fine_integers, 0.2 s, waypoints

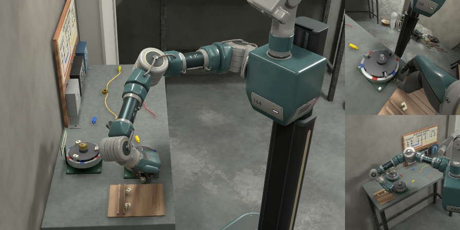R 526 -114 42, -11 -30 -95, -94 33 1, 12, tips 15 28 124, 15 67 126, 6 43 74, -10 40 66, -22 39 59. Base. Camera 1256 846 1063, -55 -62 -55, -75 66 1
52588,-11351,4154,16578,-23363,2601,1222,1463,2788,12399,1498,6677,12565,640,4343,7399,-980,4027,6578,-2170,3921,5912,0,0,0

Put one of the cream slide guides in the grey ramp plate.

52635,-12057,2654,16577,-23359,2599,1321,1458,2800,12399,1558,6679,12559,634,4339,7363,-984,4038,6556,-2149,3925,5881,2,9,-4
